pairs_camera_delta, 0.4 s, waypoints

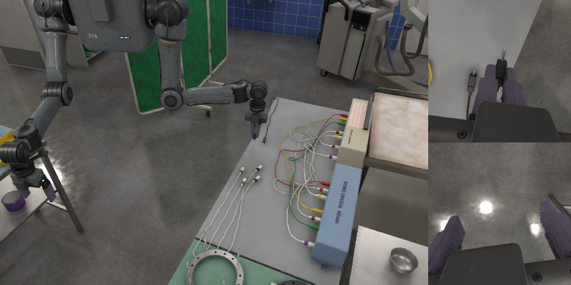R -631 191 1192, 3 76 65, -98 -10 17, 94. L 182 -38 1468, -1 84 54, -96 -15 23, 11. Base. Camera 996, -3 -76 -65

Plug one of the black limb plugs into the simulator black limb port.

L: position x=+0 y=+0 z=+0 grip=-11 | base forward=+4 left=+17 turn_left=+0.0
